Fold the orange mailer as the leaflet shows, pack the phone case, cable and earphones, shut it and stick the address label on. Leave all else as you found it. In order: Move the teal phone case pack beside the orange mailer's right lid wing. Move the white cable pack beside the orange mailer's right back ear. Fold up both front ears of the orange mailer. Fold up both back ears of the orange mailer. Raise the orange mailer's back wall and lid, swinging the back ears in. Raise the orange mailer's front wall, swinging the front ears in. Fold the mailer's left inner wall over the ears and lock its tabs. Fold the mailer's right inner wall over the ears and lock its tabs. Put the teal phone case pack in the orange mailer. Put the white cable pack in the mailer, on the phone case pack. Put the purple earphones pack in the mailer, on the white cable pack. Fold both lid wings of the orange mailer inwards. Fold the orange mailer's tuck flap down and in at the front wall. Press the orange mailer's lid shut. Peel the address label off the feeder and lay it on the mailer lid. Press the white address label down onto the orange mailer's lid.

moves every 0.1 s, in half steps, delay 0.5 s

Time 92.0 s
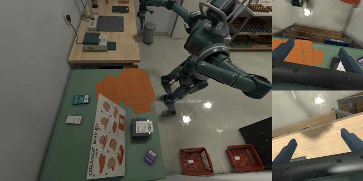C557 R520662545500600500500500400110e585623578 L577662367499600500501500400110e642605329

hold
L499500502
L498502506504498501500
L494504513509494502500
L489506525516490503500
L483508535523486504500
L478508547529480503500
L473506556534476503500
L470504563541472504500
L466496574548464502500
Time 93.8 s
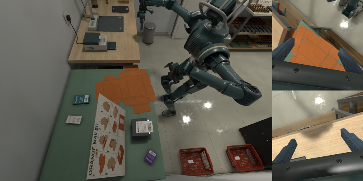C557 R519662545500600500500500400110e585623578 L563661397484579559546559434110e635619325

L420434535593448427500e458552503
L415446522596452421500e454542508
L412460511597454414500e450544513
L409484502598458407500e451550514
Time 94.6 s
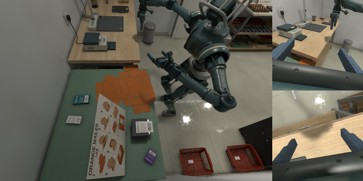C557 R520662545500600500500500400110e585623578 L534635421448503586585495552110e619639326

L458560503583468408500e454518524
L472564508578468411500e456512523
L486572514573466415500e455510525
L500578518566464417500e457508526
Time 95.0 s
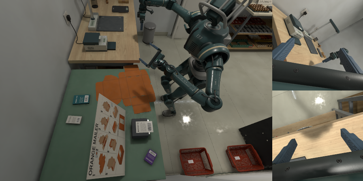C557 R519662545500600500500500400110e585623578 L516638420424494564536413535110e608648330

L513582519559462419500e458506527
L524580521551460422500e458500527
L536578520542458426500e458498527
L543572518534458429500e461496527
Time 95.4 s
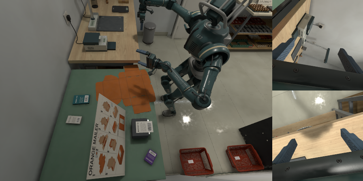C557 R520662545500600500500500400110e585623578 L508652421413516547470407477110e598652335

L551566514526458433500e464496527
L556558511518458439500e464492527
L559552508511458447500e468492522
L557544504506460453500e469494527
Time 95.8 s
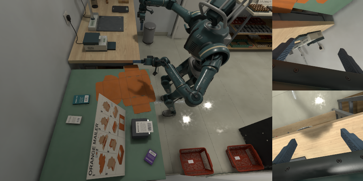C557 R520662545500600500500500400110e585623578 L511669426420548536442454433110e589652341

L557536498502464457500e475494523
L554528496498466462500e478492520
L549522495495470469500e478490520
L543516492494474474500e482492518
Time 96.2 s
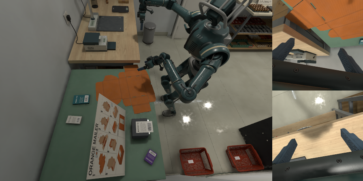C557 R520662545500600500500500400110e585623578 L522682429440576526455494411110e582651346

L539512491493476478500e484494515
L531508492493480484500e488494511
L525506495493486486500e488496514
L518502494495490490500e492496509
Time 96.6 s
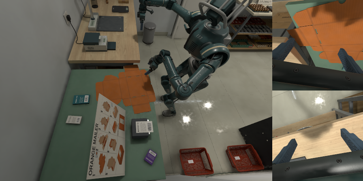C557 R519662545500600500500500400110e585623578 L534690429460591513480505402110e577650351

L511502496497492495500
L507500498
L503500500498500499500
hold
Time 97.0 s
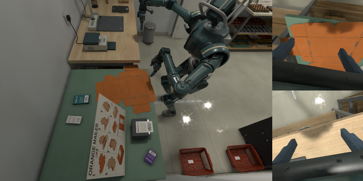C557 R520662545500600500500500400110e585623578 L542692427472596503497502400110e574648353

hold
hold
R501502496497502500500
R499504489494504500500
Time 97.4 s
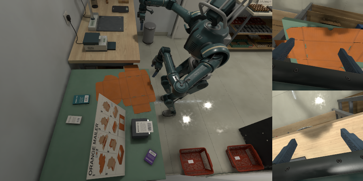C557 R520662545500600500500500400110e585623578 L544692426475597500501500400110e574648354

R497508482492506501500
R498510472489508501500
R499512465484512500500
R499512457479516500500
R500512450474520499500
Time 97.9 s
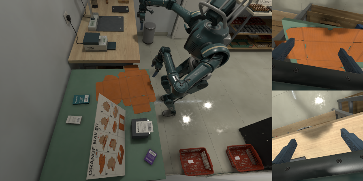C557 R520662544500600499499499400110e585624578 L544692426476597499501500400110e574648354

R501512443471522497500e499528502
R501510438468526494500
R503508432462530492500
R504502427459534489500
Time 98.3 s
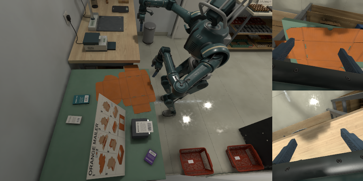C557 R519664538499599489491489401110e585626578 L544692426476597500501500400110e574648354

R507496424456536484500e506536502
R506488421453538478500e504540501
R507480424450542473500e509540502
R504472427448544466500e509536502
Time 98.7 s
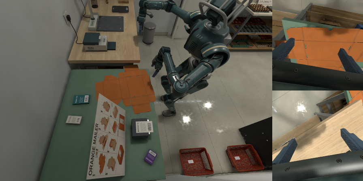C557 R519667526498595468474469409110e585631578 L544692427476597500501500400110e574648354

R505462433446546459500e513536503
R502456439442548451500e517542504
R499446449439548445500e520542504
R496442462437546438500e523542504
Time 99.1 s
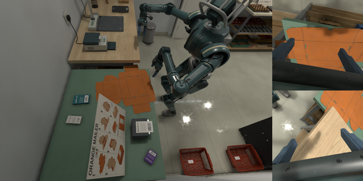C557 R521665509497580440446448434110e587638579 L544693426476597499501500400110e574648354

R491436474432544432500e526542504
R483430489427542425500e529544503
R472426505420542418500e531544503
R461424524415540417500e536542504
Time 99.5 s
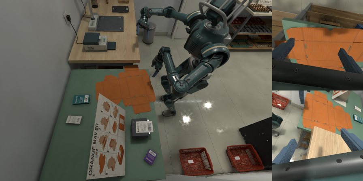C557 R521657496493551414414453479110e590646579 L544692426476597500501500400110e574648354

R452432541416540423500e533538502
R447444552423538437500
R445460558432540447500
R447478560443542456500
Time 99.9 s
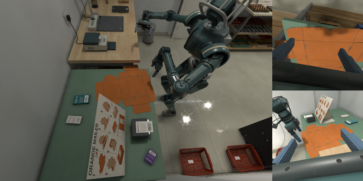C557 R518643491479510403402504522110e596655580 L544692426476597500501500400110e574648354

R451494561452542461500
R456512565459544462500
R461528567464544462500e514518496
R471542568470544458500e514522493
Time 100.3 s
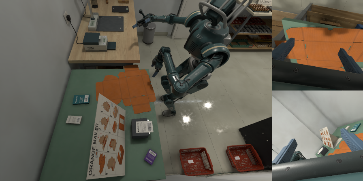C557 R508629500448475418429566525110e602662580 L544692426476597500501500400110e574648354

R483558569468542454500e516524493
R496572576466540450500e521524494
R510582587456540447500e528528492
R525592600446544443500e539534491
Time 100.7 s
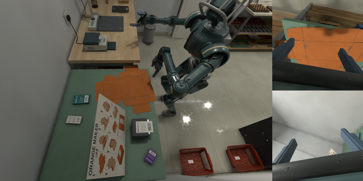C557 R498629513419472449459590515110e605666580 L544692426476597500501500400110e574648354

R541590609436544448500e547534491
R551582609434544457500e555532491
R557570606436544467500e555526491
R562562603440544472500e556522493
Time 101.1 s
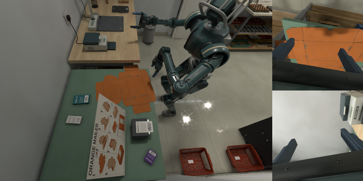C557 R496642529402495480495600498110e610671579 L544692426476597500501500400110e574648354

R570560597444544476500e556518493
R575556590447546479500e558514494
R581552584452546480500e556508493
R584546580456544481500e556504493
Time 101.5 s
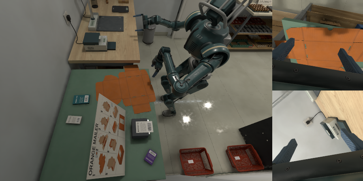C557 R504660551404527505521585451110e621677577 L544692427476597500501500400110e574648354

R588540572459544483500e555500494
R589534565462544483500e554498496
R588530560466542484500e551494496
R588524554469540487500e551490496
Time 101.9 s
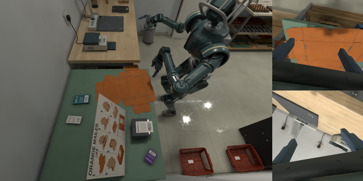C557 R520673570415548519512554416110e634681576 L544692426476597500501500400110e574648354

R585518549473540488500e548490496
R580512542478536489500e542488497
R577510536481534489500e539486497
R573506531482532490500e539484497
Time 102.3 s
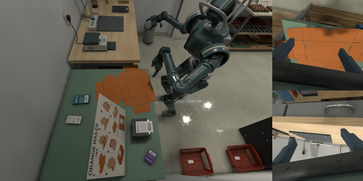C557 R538681585429566526490526404110e645680574 L544692426476597500501500400110e574648354

R567502526485530493500e534484497
R560500522488526492500e531486498
R553500518490522494500e525486498
R545498515491520495500e523486498
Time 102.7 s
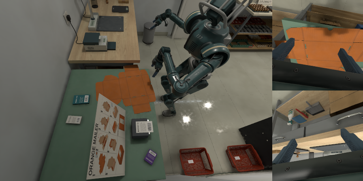C557 R556685594443576529466510407110e655678573 L544692426476597500501500400110e574648354

R541498511492516494500e520488498
R533496507494514495500e514490499
R525496508497510497500e511492499
R517498504497508497500e508494499
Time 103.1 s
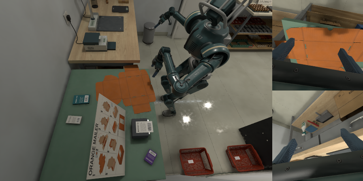C557 R570686600453583531448503415110e662675573 L544692426476597500501500400110e574648354

R510500503
R504500501
hold
hold
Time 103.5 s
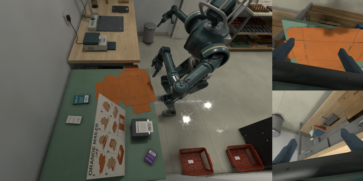C557 R578685602460586532438500421110e666673572 L544692426476597500501500400110e574648354

hold
B501501503
B503505513
B507512529
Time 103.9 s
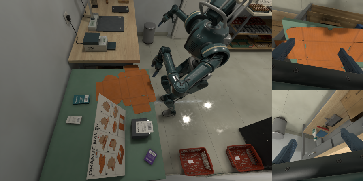C557 R580685602461587532436500423110e666673572 L544692427476597500501500400110e574648354

R498498499 B512520545
B515525558
B517528566
B517530570
B516529568
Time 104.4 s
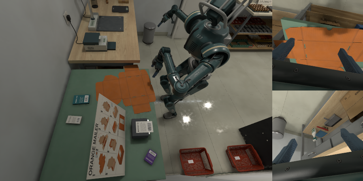C557 R576685600461587531438500421110e660673570 L544692423476597499503499400110e577648349

B514526561
B512521549
B509514534
B505507518
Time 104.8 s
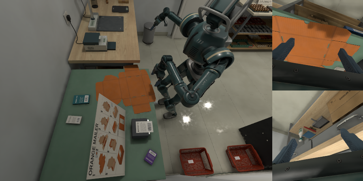C557 R546685575456587523453500412110e633673560 L546692395476597495521500402110e592648327

B503503511
B507505518
B514510535
B521516551
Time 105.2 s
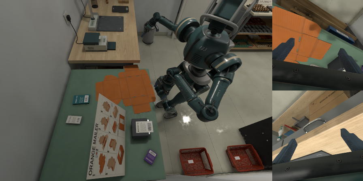C557 R523685546453587516468500405110e613673548 L552692369477597491537500407110e607648311

B525519562
B527521569
B527522570
B525521566
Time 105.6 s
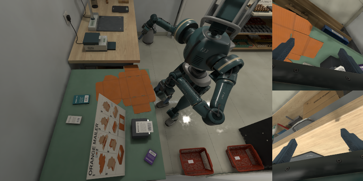C557 R516685537452587513473500404110e605673542 L555692362478597489541500409110e613648306

B522518557
B517513544
B511508528
B505503512
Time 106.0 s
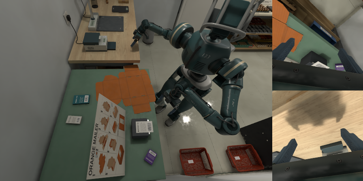C557 R492685501450587504491500400110e578673522 L563692336480597486558500418110e631648292

B505501511
B511502524
B520505542
B527508556
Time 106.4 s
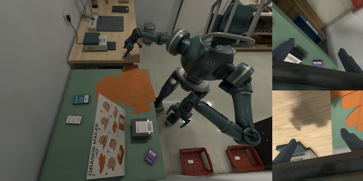C557 R479685468450587497507500400110e561673505 L574693316483597483570500428110e646648284

B531510566
B533510570
B533510569
B530509562
